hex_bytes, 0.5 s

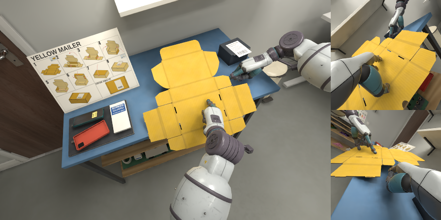R 303 649 568, -30 95 -1, -95 -30 -3, 0, tips 36 102 107, 33 152 143, 8 54 93. L 103 645 337, -19 93 30, -9 29 -95, 47, tips 20 -40 151, 31 -160 137, 8 -54 93. Base. Camera 1426, -10 83 55, 99 12 0

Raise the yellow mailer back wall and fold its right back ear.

88AAAD89A7E97ED7FCFFF80080080080B8437D08008008007FC8067FE8008008009D4800800800800800800800800800800800800
